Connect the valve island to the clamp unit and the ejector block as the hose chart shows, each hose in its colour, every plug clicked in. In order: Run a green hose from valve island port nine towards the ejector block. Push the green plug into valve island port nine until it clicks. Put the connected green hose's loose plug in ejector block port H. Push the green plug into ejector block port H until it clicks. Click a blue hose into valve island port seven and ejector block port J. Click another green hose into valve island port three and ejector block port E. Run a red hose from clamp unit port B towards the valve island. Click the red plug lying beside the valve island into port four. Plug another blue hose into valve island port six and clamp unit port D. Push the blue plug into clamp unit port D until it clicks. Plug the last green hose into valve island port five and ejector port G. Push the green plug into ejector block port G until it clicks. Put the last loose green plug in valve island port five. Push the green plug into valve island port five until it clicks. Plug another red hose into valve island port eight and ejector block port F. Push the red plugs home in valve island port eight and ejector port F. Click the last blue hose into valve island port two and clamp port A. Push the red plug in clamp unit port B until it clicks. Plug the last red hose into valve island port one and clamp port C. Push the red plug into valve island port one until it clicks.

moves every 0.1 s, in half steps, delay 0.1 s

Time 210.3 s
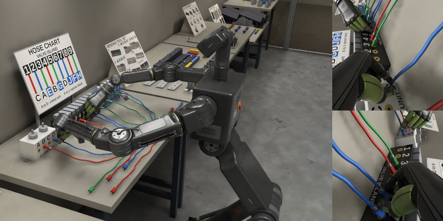C525 R414726706450585517463497407011t515528624i515566626m506544574r490540566l478539560e518674737 L394727637449583523464504407000t516463624i517445625m506457572r490460565l479461558e471683566

L499494503t502477491m501500497r500500497l501500497
L493492503t502476490i504523489m500500497r500500497
L487490505t503474489i505526488m500500497r500500497l500500498
R503498501 L483488506t503471487i506528485m500500497r500500497l500500498
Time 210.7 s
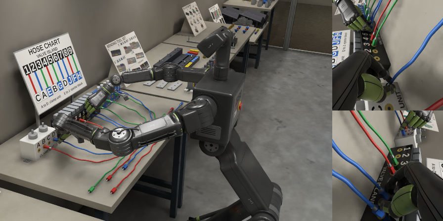C525 R414726706449584517463497407012t515528624i515566626m506544574r490540566l478539560e518674737 L393726637450583523464504407000t515463624i516445625m506457569r490460561l479461555e470683568

L483490506i506529485m500500497l500500498
L483492506t503470486m500500497r500499497l500499498
L482496505m500500497
L482498503
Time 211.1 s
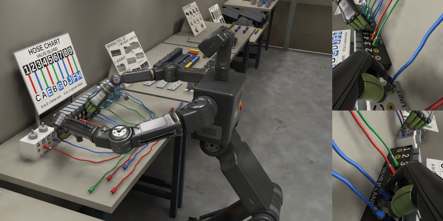C525 R414726706449584517463497407012t515528624i515566626m506544574r490540566l478539560e518674737 L393726637451584523464504407000t517463624i517446625m506456565r490460558l479460552e469682570

L485498501
Rt501499501 L496496501m500499499r499499499l500499499
L504496500
L509498501
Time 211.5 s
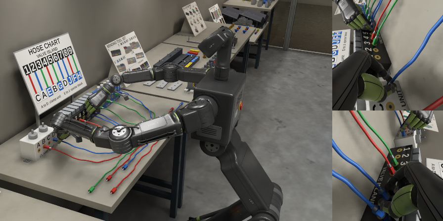C525 R414726706449585517462497407012t515528624i515566626m506544574r490540566l478539560e517674736 L392726637450584523464504407000t519462624i516445626m507456563r490459557l478459551e470683569

L513498501r500498499l500499500
Rt500498500
hold
hold
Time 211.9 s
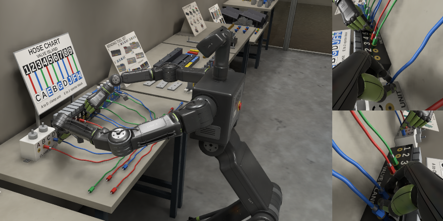C525 R414726706450585517462497407011t516529625i515566626m506544574r490540566l478539560e518673737 L393727637449583523464504407000t517462624i516445626m507455563r490457556l478458551e470683566

R509482501 Lt501474489i505526487m500500501r500500501
R513466499 L504496500t499488495i502512494m500500502r500501502l500500502
R528452500501508502500t499499500 Lt498504499i500496499m500501507r500502505l501503505
R544452503503516501500t499501500 L507492502t498509500i499490500m500501506r500502509l501504506
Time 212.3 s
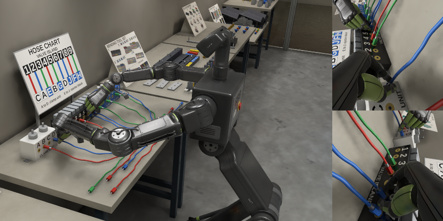C525 R415722706450584518462497408013t515527625i515566626m506544574r490540566l478539560e520669741 L393726637449583523464504407000t517462624i516444626m507455564r490458557l478458552e470683567

R559466509503524503500t500501500 L511480500t498510501i499489500r500502507l501502506e500486494
R570488514503530501500e543446546 L511466496t499509501m500500502
R575500516501534502500e544474543 L518456485499492503500t499503500i499497500m500500502r500500502
R574500515501536502500e543504539 L526454473499484503500m500500502l500500501
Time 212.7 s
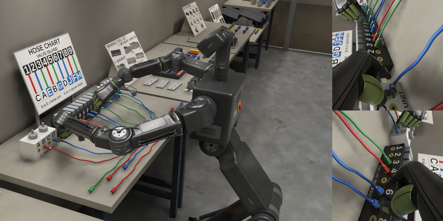C525 R428717709453583529446498416012t515528625i515566626m506544574r490540566l478539560e529659751 L395722636449583523465504407013t515473625i515434625m507456570r490460565l479461559e471679562

R575502516503538503500 L534468459499474503500t500499500i500501500m500500502
R573494517504538505500 L536484450501468502500m500500502
R573498517503538503500 L541496444501464504500m499500502
R571498518503538503500t500499500i500501500 L539500446500464504500
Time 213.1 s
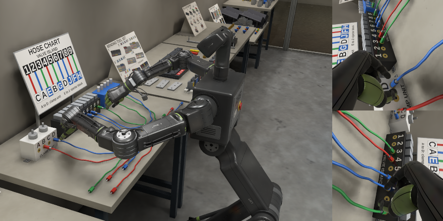C525 R444717713460581543425498434012t515528625i515566626m506544574r490540566l478539560e538662758 L401717626444582511485503401012t515472624i515434625m507457573r490460566l478461559e479675546

R572500520503538503500 L539500446499464503500m500500501
R574500521503536503500 L538498447501462502500
R574504521503536503500 L538498447501462502500
R574506519503536501500e511504506 L539500446499464503500t501501500i500499500
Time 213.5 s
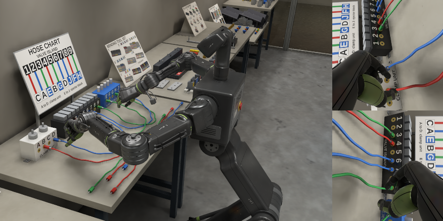C525 R460717717471579554410497456013t515527625i515567626m506544574r490540566l478539560e543665762 L409717614441580495512502401012t515472624i515434625m507457574r490460566l478461559e488672534

R576508520503538501500 L539500445500464504500
R576510520504538500500 L537500445500462504500t500501500
R579514521504538500500 L537504445499462503500
R579516521504538500500 L537504445499462503500
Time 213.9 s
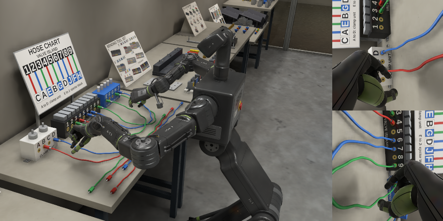C525 R476719721485578561402496481013t515527625i515567626m506544574r490540566l478539560e545667763 L417717601442578478538503408013t515473624i515433625m507457574r490460566l478461559e497671527

R577518522504536500500 L537504445500462504500
R580520523504536500500e501520497 L538506443500462504500
R580520523504538500500e499520496 L538510443499464503500
R579520521504538500500e496518495 L538512443499464503500
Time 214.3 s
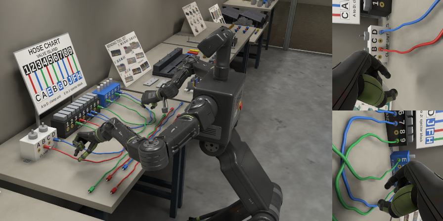C525 R493722726500576565400494508013t515527625i515567626m506544574r490540566l478539560e547672763 L425719588448577463562504421013t515473624i515433625m507457574r490460566l478461559e503668522

R571520518504532500500e483480494 L538514443499462503500
R560516518504528500500e462432485 L537516441500462504500
R546510514504522499500e461428481 L537518441500462504500
R532506511502516499500e471450481 L537518439499462503500
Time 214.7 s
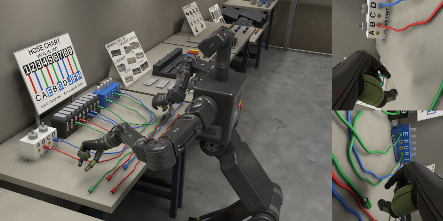C525 R508726730513575565405492529013t515527625i515567626m506544574r490540566l478539560e542663761 L433722575458575450581506441013t515473624i515433625m507457574r490460566l478461559e508666519

R517504506501510497500e482476487 L535514446499466503500
L532512454499470503500
L524508467498478501500
R503498501500500500500 L515504477498486501500
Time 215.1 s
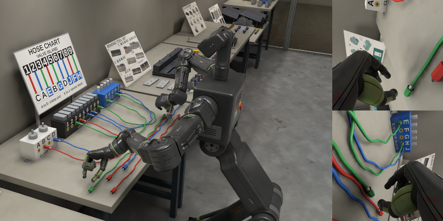C525 R511726731518574565407492535013t515527625i515567626m506544574r490540566l478539560e539660759 L440726564469575441592508462013t515473624i515433625m507457574r490460566l478461559e510665518

L508502488
R503500501
hold
hold
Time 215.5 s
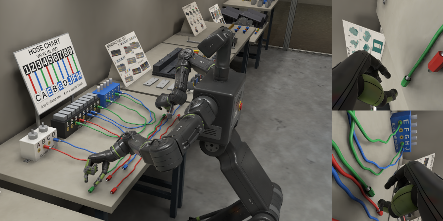C525 R511727731518574565407492535013t515527625i515567626m506544574r490540566l478539560e539660759 L441726561472574439594508466013t515473624i515433625m507457574r490460566l478461559e511665518

hold
L503496501
hold
L500496500
R501500502
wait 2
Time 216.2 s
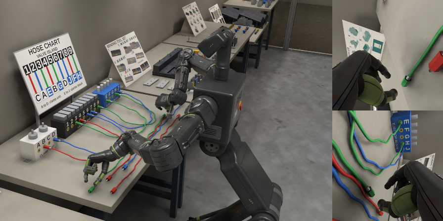C525 R511727731518574565407492535013t515527625i515567626m506544574r490540566l478539560e539660759 L441726561472574439594508466013t515473624i515433625m507457574r490460566l478461559e511665518

R503498501
R503500501t500501500i500499500
R503504501500498500500
R503512501500496500500t500503499i500496499 L503498501500498500500
R501518502500496500500t501512497i502487497m500500498r500500498l501501498
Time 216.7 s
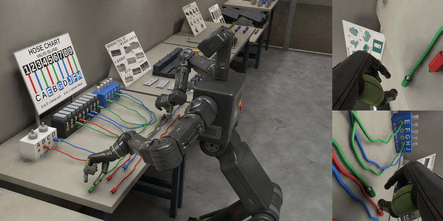C525 R511728731517574565406492533012t515528624i515566626m506544574r490540566l478539560e540661759 L441726561472574439594508466013t515473624i515433625m507457574r490460566l478461559e511665518

R501520502500494500500t500505500i500494500m500499500r499500500l501500500
R501520502m500500501r500500501
R503518501498496501500t499499501i499501501m500500501r500500501
R503512501t500501500i501497500
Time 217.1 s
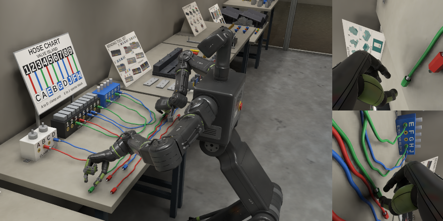C525 R510733731515574565405492530003t515533624i516559626m506544575r490540566l479539560e539663759 L441726561472574439594507466013t515473624i515433625m507457574r490460566l478461559e511665518

R503508501t501510497i502489496m500500498r500500498l500501498
R503508501t500503499i500497499m500500499r500500499l500500499
R500508500t500500501i499503501m500500501r500500501
R496506501500500500500t501498501i500503501m500500501r500500501l500500501
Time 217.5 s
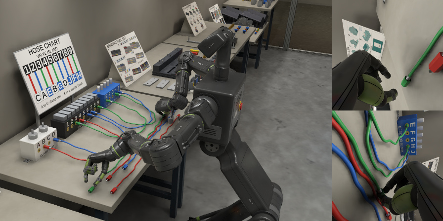C525 R510734731514574566405492530000t514536623i516557625m506544574r490540565l479539559e539664759 L441726561472574439594508466013t515473624i515433625m507457574r490460566l478461559e511665518

R493506505t502504499i501494498m500500499r500500499l500501500
R491502505t501508498i501491497m500500497r500500497l500501498
R490500506t502508498i501492498m500500497
R488500507t502509498i501493498m500500497r500500497l501500497
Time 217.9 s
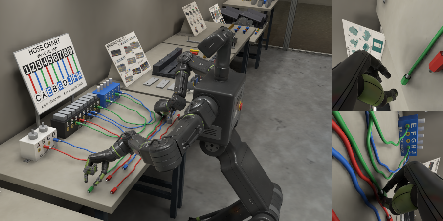C525 R508735732515574566405492530000t513535624i516556625m506544572r490540564l478540558e539664759 L441726561472574439594508466013t515473624i515433625m507457574r490460566l478461559e511665518

R488500507t502507498i501495498m500500497r500500497l501501498
R490500506t502506499i500496499m500500497l501501498
R493498505t502504499i500497499m500500497r500501498l500500498e498494501
R499494503i500498500e497488497
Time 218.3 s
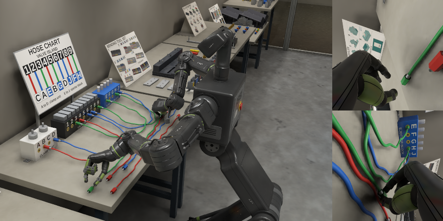C525 R506735733515574566405492530000t513535624i516556625m506544569r490540561l479541555e539663759 L441726561472574439594508466013t515473624i515433625m507457574r490460566l478461559e511665518

R501490502t502503499e500490500
R503484501t501501500i500501500m500500502r500500502l500500502
R503480501t501495500i499506500m500501504l501498503
R503476501t500493500i499508500l501498503
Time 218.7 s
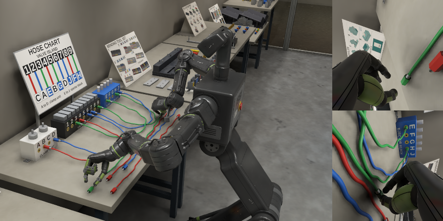C525 R506732733514574565405492530000t515536624i516557625m506544570r490541562l479540556e540661759 L441726561472574439594507466013t515473624i515433625m507457574r490460566l478461559e511665518

R503476501t500492500i499509500m500500502r500500502l500499503
R503480501m500500502r500500502
R503484501t500496500i499505500
R503488501i500503500r500500502l500501501
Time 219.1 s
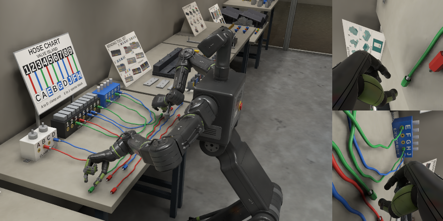C525 R506728733515574565405492530012t515528624i515566625m507545573r490540564l478539559e541659760 L441726561472574439594508466013t515473624i515433625m507457574r490460566l478461559e511665518

R501490502m500499501
Rr500500502
hold
Rm500499501
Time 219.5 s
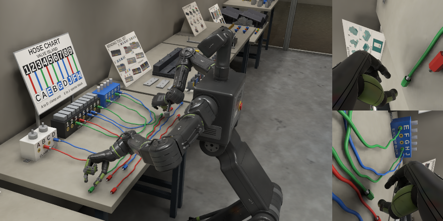C525 R506727733514574566405492530014t515527624i515567625m507544574r490540566l478539559e541658760 L441726561472574439594508466013t515473624i515433625m507457574r490460566l478461559e511665518

hold
R504506500500498500500t501501500i500499500 L503502501
R506516500500494500500t501507499i501494499m500500498r500500498l501500499 L503514503
R508528499500492500500t500501500i500499500m500500499r499500500l501500500 L504528505t500497499i500502499
R509536501500490500500t500506499i500495499m500500499r500500499l500500499e497514499 L503536503t501492498i501507498m500500499r500500498l501499499
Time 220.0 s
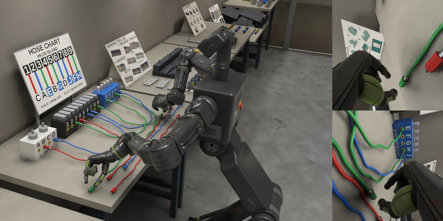C525 R506730733512574566404492527008t515530623i516564625m507543573r490540565l479539559e541660760 L441730561472574439594507466012t515473624i515433625m507457574r490460566l478461559e509667519

R509536501500492500500t500499500i499500500m500500501r500500501l500500501 L501534504t500498500i500502500m499500500r500501500l501500500
R504526500t501506499i501494499m500500499r500500499l500500499 L501526502501500502500t500494499i500505499m500500499r500500499l500500499
R503518501t500496501i500503501m500500501r500500501l500500501 L503518501t500491498i501509498m500500497r500500497l500500497
Rt502495502 Lt500504501i499497501m500500501r500500501l500500501
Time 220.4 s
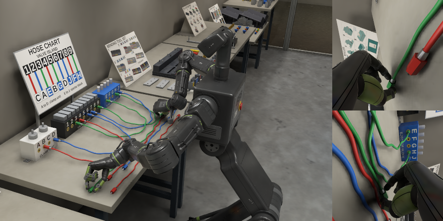C525 R507735732510574567403492523005t511533623i516561624m507543573r490540565l479539559e540663760 L442736562472574439594508466002t513466623i516440624m506457572r490460564l479461558e508669520

Rt505494502 Lt503507502
Rt505499502i500497500 Lt503505502i499497501l500500502
Rt505501501 Lt504496499i501507498m500500499r500499499l500500499
Rt505502501i500496500 Lt504489497i502515496m500500497r500500497l501500497
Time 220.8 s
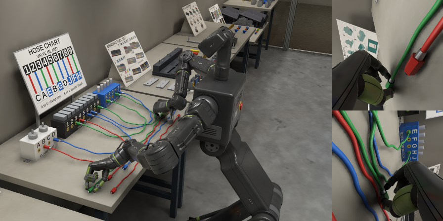C525 R507736732510574567403492523005t510533623i516563625m507543574r490540566l478539560e540663760 L441736562472574439594508466004t512466623i515437625m506457574r490460566l479461559e507669520

Rt505503501i500496500 Lt505486496i503516495m500500497
Ri500496500 Lm500500497r500500497l501499497
Rt505503501i500497500 Lt504487496m500500497r500500497
Rt505505499i501494498m500500499r500500499l501500499 Li502513495m500500497r500500497l500500498
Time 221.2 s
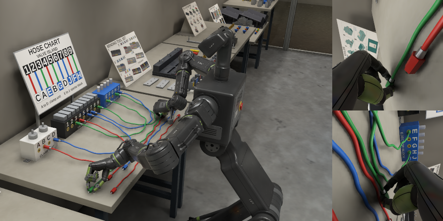C525 R507736732510574567403492523002t510534624i516560626m507543574r490540566l478539560e540663760 L442736562471574439594509466000t513464623i516440624m506457570r490460562l479460556e508669520

Rt506513497i502487496m500500497r500500497l501500497 Lm500500497r500500497l500500498
Rt507518494i503481493
Rt507518494m500500497r500500497 Lm500500497r500499497l500499498
Rm500500497r500500497l500500498
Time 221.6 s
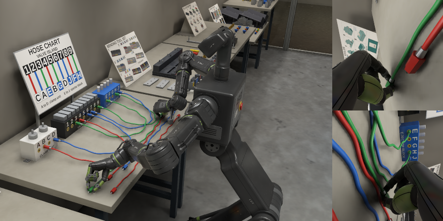C525 R507736732510574567403492523000t509536624i516558625m507543571r490540563l479539557e540663760 L442736562471574439594509466000t512464623i516441624m506457567r490460559l479460553e508669520

Rm500500497r500500497l500500498 Lt504487496m500500497l500499498
Rm500500497r500500497l501500498 Lm500499498r499499498
R501504504t508519493i504481492m500500497r500500497l501501498 L501500502t504485495i502515495m500499498l500499499
R501494504t508521492i504480491m500500497l500501498 L501488502t504483494i503517494l500499499
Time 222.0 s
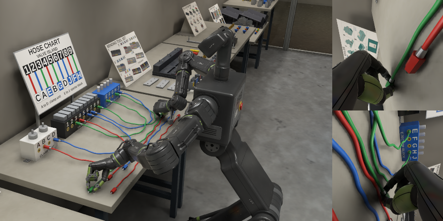C525 R507736732510574567403492523000t509536624i516558625m507544568r490540560l479540555e540663760 L442736562471574439594509466001t512464623i516441624m507456564r490459557l478459552e508669520

R500480504500498500500i503479491m500500497r500501497l500500498 L500472506499502498500m500499499r500498499
R494464507500492500500m500500497l500500498 L497454525498510501500t504485495i503515494
R485450512502486499500l500501498 L497448548498520501500t503491498i501509497
R477452517502478499500i495482492m500501498r499501499 L492452569497528503500t502494498i500506498
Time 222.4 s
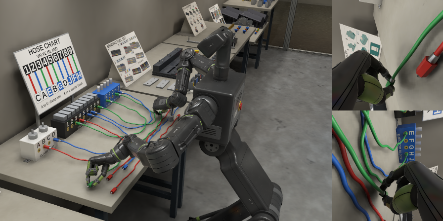C525 R505729734507573568402492518000t509539622i525555625m507544564r491541557l479540552e544658762 L440728567467574441591508460001t513464623i517441625m507455563r490457556l478458551e508668520

R469462520502472499500e559476527 L490462585497534503500t502493498
R466468524504468500500e569492529 L488466592496536501500
R464470524504468500500t511517494i499480491r500501499e573500530 L487468590496536501500
R464470524504468500500e574506525 L487468590497538503500
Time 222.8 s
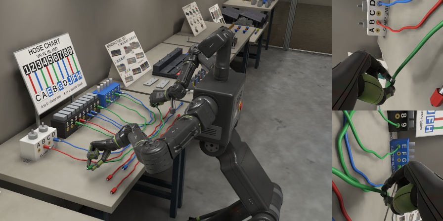C525 R497722738492572569400493496000t507538622i519557625m507545563r490542557l478541551e557654767 L437721586452572449578508438002t513465623i516440625m507455563r490457556l478458551e501672524

R464470524504468499500e572506522 L489468590496538501500
R464470524502468499500t510521493i504479491r500501499e568508515 L487468589496536501500
R462472525502468499500e563508512 L486468591497536503500t501491498i501508498e457504534
R462476525502468499500t507521492 L488472592497538503500t501489497i502510497e459506537
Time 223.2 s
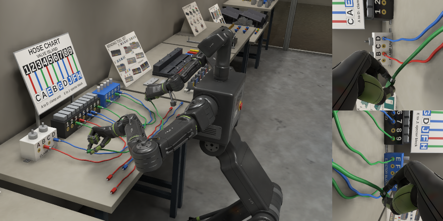C525 R488716743477570567404494472000t508536624i516557625m507545563r490543556l478541551e571656771 L433715606439570462558506419002t513465623i516440625m507455563r490457556l478458551e493674530

R461478526502466499500 L486474593498538501500t501487496i502512496e459506539
R461482528502466499500t506521492 L486480597499536498500t502485495i503515495
R459484528500468500500 L485484600499536498500t502484494i502517494
R459488528499468498500 L485490602499536498500t503482493i503518493
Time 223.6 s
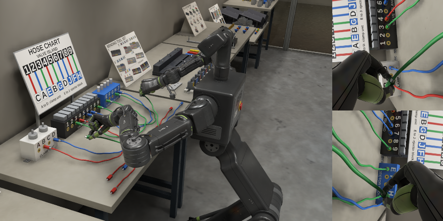C525 R478713749461570560414496450000t507536623i517557625m507545563r490543556l478541551e578655772 L429711628431569479533504406001t512464623i516441625m507455563r490457556l478458551e483676540

R457492527499468496500t506521492e504496500 L485496600499534498500
R457494527499468496500e489494498 L485500600500532496500
R457496527497468497500e477484496 L486502597500530496500i502518492
R464496522497474499500t506520493 L489502577501524497500
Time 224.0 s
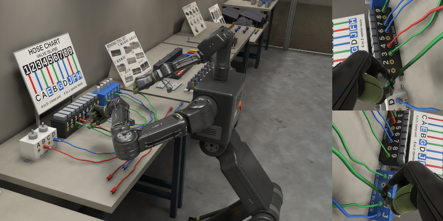C525 R468712755451572549427497431000t505537623i517556625m507545563r490543556l478541551e577652771 L426711650430571495510503401000t512463623i517441625m507455563r490457556l478458551e474677554

R475500514500482500500 L493504550501516497500
R485498506499488498500 L496500534501512497500
R488498507499490498500e477472491 L497498531502512499500t504488496i501512496
R485498510499490498500e478486493 L495500532502512499500t504494498i501506498
